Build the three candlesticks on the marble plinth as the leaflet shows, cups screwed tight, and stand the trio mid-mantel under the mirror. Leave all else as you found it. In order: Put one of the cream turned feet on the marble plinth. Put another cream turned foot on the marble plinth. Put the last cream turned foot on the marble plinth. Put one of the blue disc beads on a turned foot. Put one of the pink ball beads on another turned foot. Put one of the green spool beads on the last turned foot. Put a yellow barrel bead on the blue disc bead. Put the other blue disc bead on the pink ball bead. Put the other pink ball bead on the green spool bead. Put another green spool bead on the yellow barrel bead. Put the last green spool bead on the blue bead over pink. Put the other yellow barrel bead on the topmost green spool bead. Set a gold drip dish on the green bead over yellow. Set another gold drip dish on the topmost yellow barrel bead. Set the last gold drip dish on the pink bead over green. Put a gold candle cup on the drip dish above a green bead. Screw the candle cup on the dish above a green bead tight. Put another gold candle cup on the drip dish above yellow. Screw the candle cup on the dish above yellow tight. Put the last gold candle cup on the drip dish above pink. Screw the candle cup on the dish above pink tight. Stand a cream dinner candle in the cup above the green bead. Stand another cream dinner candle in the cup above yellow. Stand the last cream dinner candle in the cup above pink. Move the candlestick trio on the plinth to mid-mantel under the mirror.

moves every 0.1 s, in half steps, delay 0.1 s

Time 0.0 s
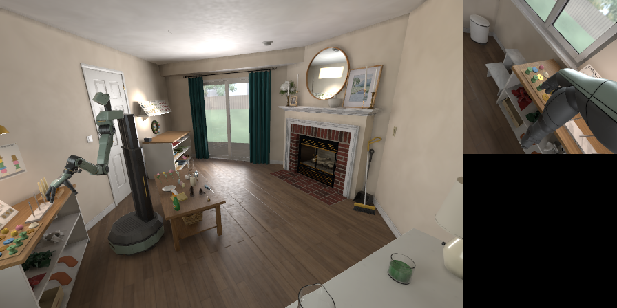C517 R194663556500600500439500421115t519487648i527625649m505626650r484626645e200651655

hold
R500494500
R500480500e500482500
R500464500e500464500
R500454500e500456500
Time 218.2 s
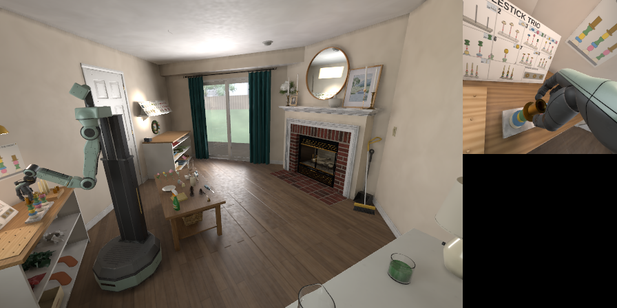C517 R109673572499600501403499524017t509531648i532581650m508553584r486551575e207658603

Rt497510500i504491499
Rt507513499i495488497
Rt512515499i491485496
Rt514510500i493489497
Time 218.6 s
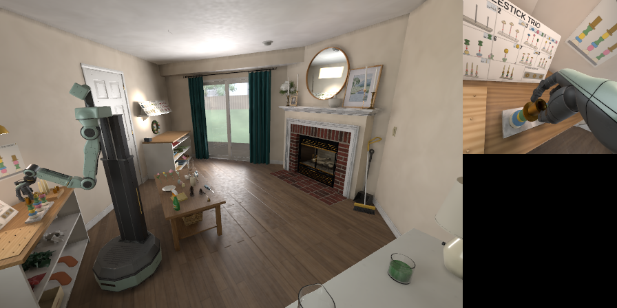C517 R109673572499600501403499524001t502541648i537570649m508553584r486551575e207658603

Ri494490496
Rt515510498
Rt514511497i493490495
Rt515512496i492489495
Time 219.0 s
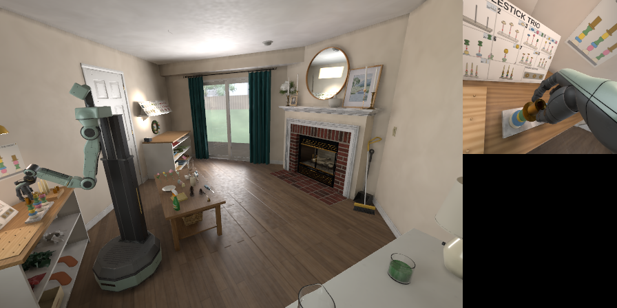C517 R109673572499600501403499524005t507538649i535572650m508553584r486551575e207658603

Rt515513496i492488495
Rt514515495i493487495
Rt513516495i494486495
R501500498t512517495
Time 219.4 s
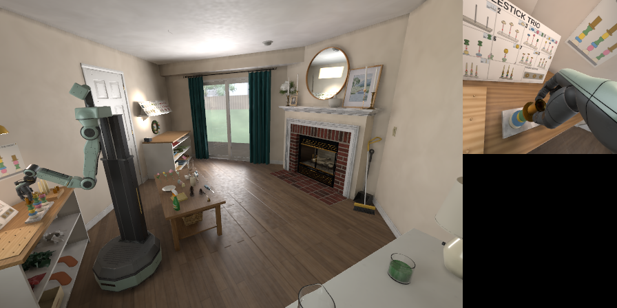C517 R109673572499600501403499524012t515534649i525577650m508553584r486551575e207658603

Rt504500500i497502500
Rt501497499i499504500
Rt500496499i500505500
Rt496497500i504503500
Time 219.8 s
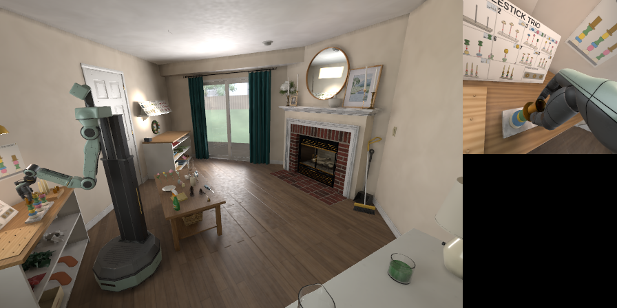C517 R109673572499600501403499524017t520531649i520581650m508553584r486551575e207658603

Rt489501500i511499500
Rt484506500i516494500
Rt484509500i515491500
Rt492510500i507491499
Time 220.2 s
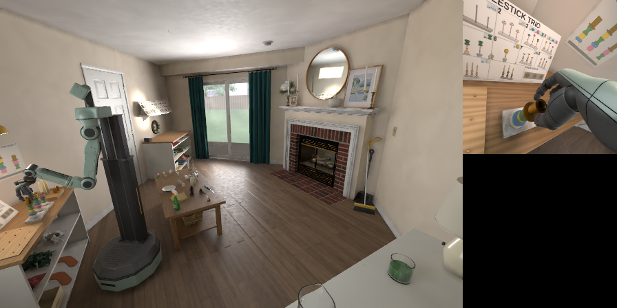C517 R109673572499600501403499524014t506533649i535579650m508553584r486551575e207658603

Rt503512499i498489498
Rt511515498i492486496
Rt513515498i493486496
Rt514509500i494490497
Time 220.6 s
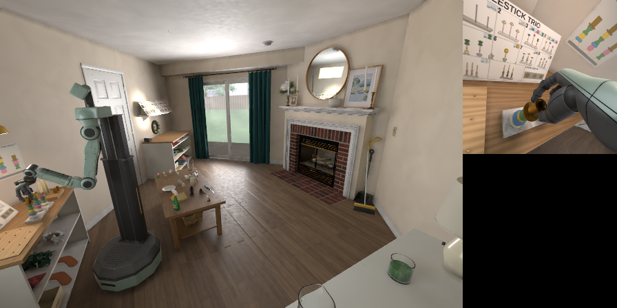C517 R109673572499600501403499524001t502542648i537570649m508553584r486551575e207658603

Rt515509499i494490496
Rt515510498i492490496
Rt515511497i492490495
Rt515513496i492489495
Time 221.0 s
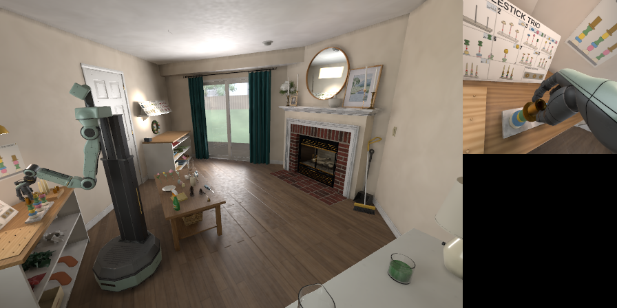C517 R109673572499600501403499524007t507537649i533573650m508553584r486551575e207658603

Rt515515496i493488495
Rt514516495i494487495
Rt512517495
Rt510518494i499485495
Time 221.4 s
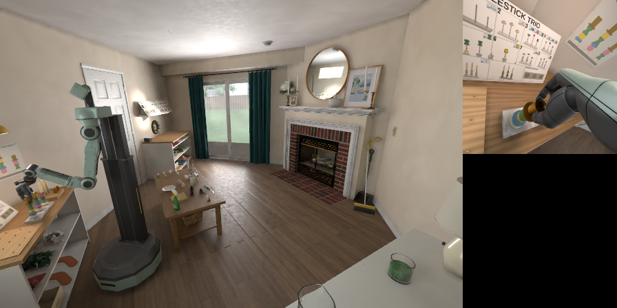C517 R109673572499600501403499524013t517534649i523578650m508553584r486551575e207658603

Rt503498499i499503500
Rt501495499i499505500
Rt498496500i501504500
R500500500t492499500i508501500
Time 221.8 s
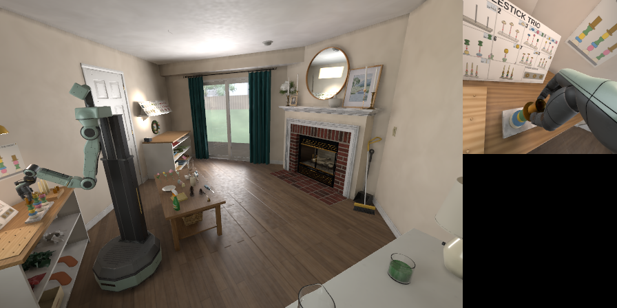C517 R109673572499600501403499524018t520530648i521582650m508553584r486551575e207658603

Rt485504500i514496500
Rt483509500i516492500
Rt489510500i511491500
Rt499511500i502490499
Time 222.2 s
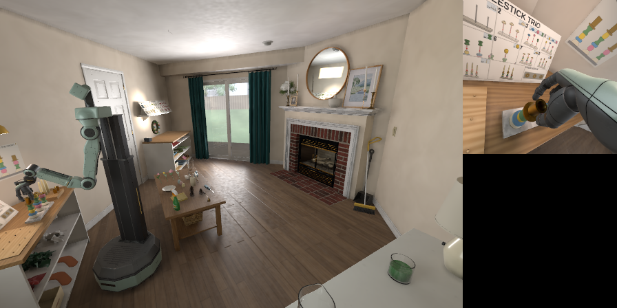C517 R109673572499600501403499524011t502535649i538577650m508553584r486551575e207658603

Rt508514499i494487497
Rt512515498i491485495
Rt514510499i493490496
hold
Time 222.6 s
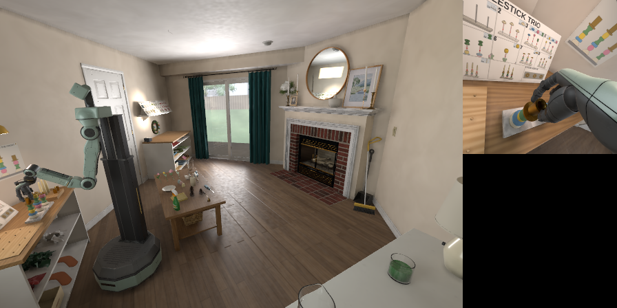C517 R109673572499600501403499524001t503541649i537570649m508553584r486551575e207658603

Rt515510499i494490496
Rt515511497i493490495
Rt515512496i492489495
Rt515514496i492488495
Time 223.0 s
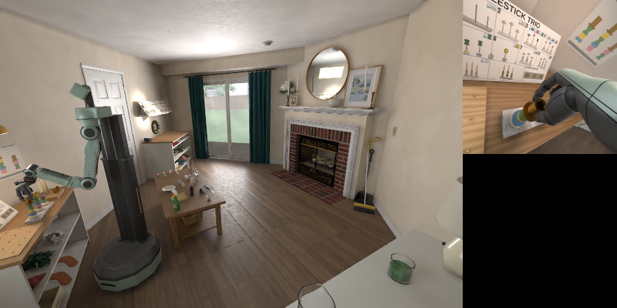C517 R109673572499600501403499524008t509537649i532574650m508553584r486551575e207658603

Rt514515495i494487495
Rt513517495i495486495
hold
Rt503499499i497502500
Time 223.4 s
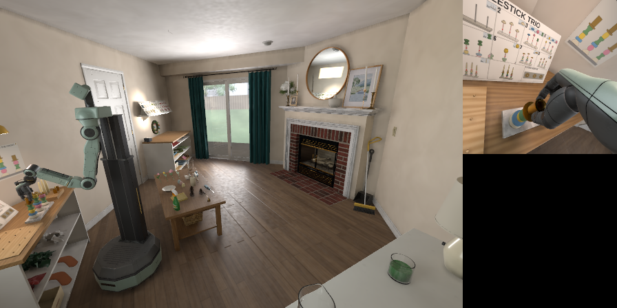C517 R109673573499600501403499524013t518533649i522578650m508553584r486551575e207658603

Rt501496499i499505500
Ri500505500
Rt495498500i505502500
Rt487502500i512498500
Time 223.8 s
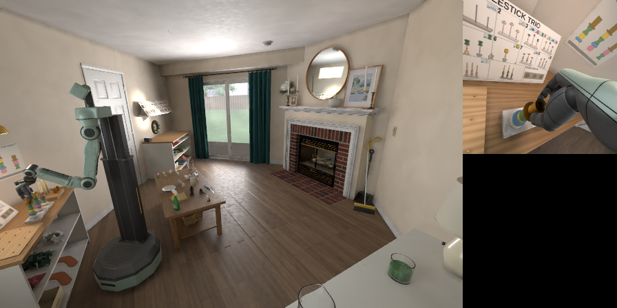C517 R109673572499600501403499524019t520530648i521583650m508553584r486551575e207658603

Rt482507500i516493500
Rt485509500i514491500
Rt495510500i506491499
Rt506513499i497488497
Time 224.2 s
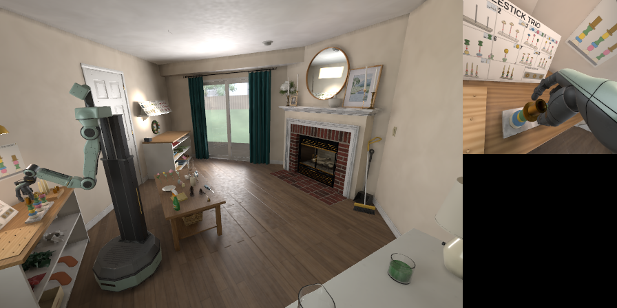C517 R109673572499600501403499524008t500537649i540575650m508553584r486551575e207658603

Rt512515499i492485496
Rt515510500i493489497
Rt514509499
Rt514510498i493490496
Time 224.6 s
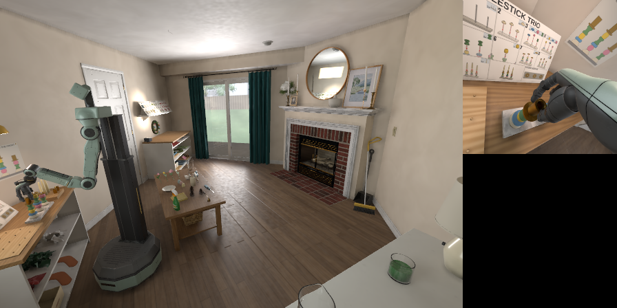C517 R109673572499600501403499524003t504540649i537570649m508553584r486551575e207658603

Rt514511497i492490495
Rt515512497i492490495
Rt515514496i492489495
Rt514515495i493488495
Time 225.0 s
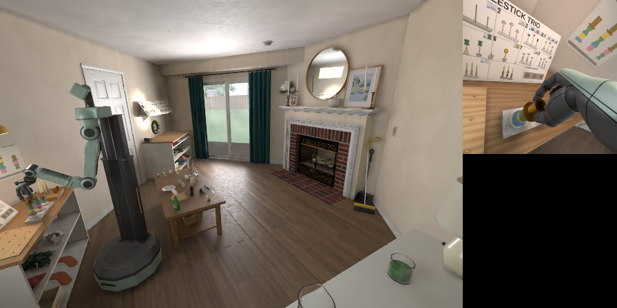C517 R109673572499600501403499524009t510536649i531575650m508553584r486551575e207658603

Rt513516495i494486495
Rt511517495
Rt504500500i497501500
Rt502498499i498504500
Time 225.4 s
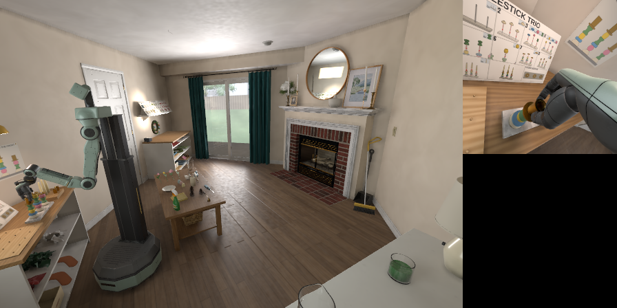C517 R109673572499600501403499524013t519533649i522578650m508553584r486551575e207658603

Rt501496499i499505500
Rt498497500i503503500
Rt491500500i510500500
Rt484505500i515495500
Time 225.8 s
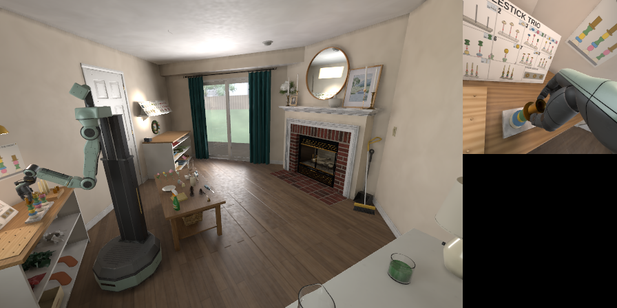C517 R109673572499600501403499524020t518529649i523583650m508553584r486551575e207658603

Rt483509500i515492500
Rt491510500i509491500
Rt501512499i500489498
Rt510514498i493486496
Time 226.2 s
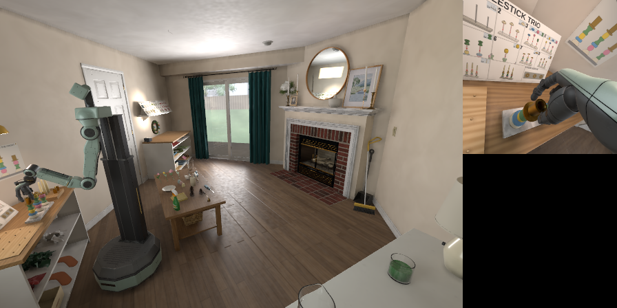C517 R109673572499600501403499524005t501539649i540573650m508553584r486551575e207658603

Rt513515498i492486495
Rt514510500i493490497
Rt515509499
Ri493490496
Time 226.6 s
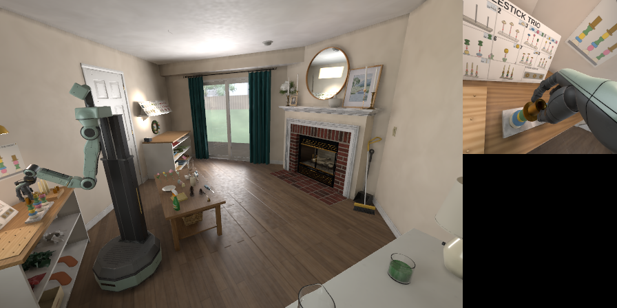C517 R109673572499600501403499524003t504540649i536571650m508553584r486551575e207658603

Rt515511497i493489495
Rt514513496i492489495
Rt515514495i493488494
Rt514516495i494487495
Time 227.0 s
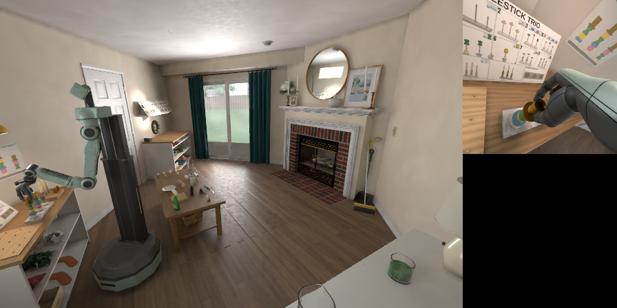C517 R109673572499600501403499524010t511535649i529576650m508553584r486551575e207658603

Rt512517495i495486495
Rt510518495
Rt503499499i498502500
Rt501496499i500505500
